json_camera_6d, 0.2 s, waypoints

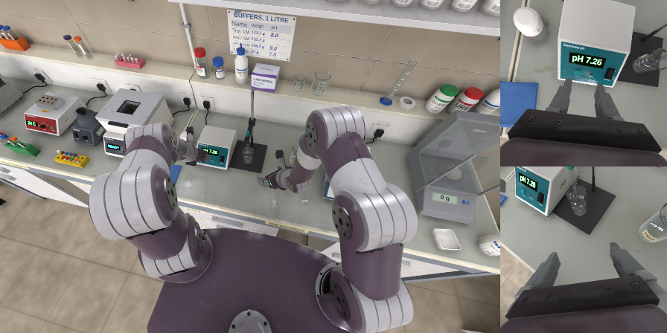R 82 36 859, -31 -4 95, 87 -43 26, 94. L -215 -44 922, 13 6 99, 97 19 -14, 44. Camera 882, 0 -53 -85
{"right": {"position": [0.082, 0.036, 0.859], "rotation": [-0.396, -0.903, -0.165, 0.866, -0.427, 0.261], "gripper": 0.094}, "left": {"position": [-0.215, -0.044, 0.922], "rotation": [0.200, -0.979, 0.030, 0.971, 0.194, -0.137], "gripper": 0.044}}

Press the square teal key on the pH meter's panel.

{"right": {"position": [0.082, 0.035, 0.859], "rotation": [-0.395, -0.903, -0.166, 0.866, -0.427, 0.261], "gripper": 0.094}, "left": {"position": [-0.229, -0.038, 0.947], "rotation": [0.200, -0.980, 0.022, 0.973, 0.196, -0.122], "gripper": 0.044}}
